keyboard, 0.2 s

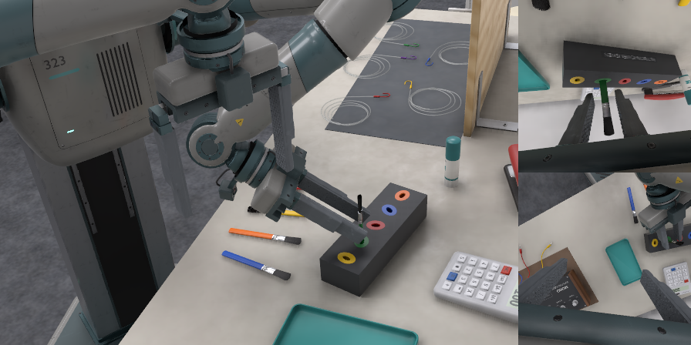R -84 505 681, 0 100 0, 85 0 52, 128. L 73 727 843, 80 57 -18, 22 0 98, 36. Camera 1615, -6 59 81, 99 11 0

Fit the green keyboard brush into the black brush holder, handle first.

L> a2 r1 w1
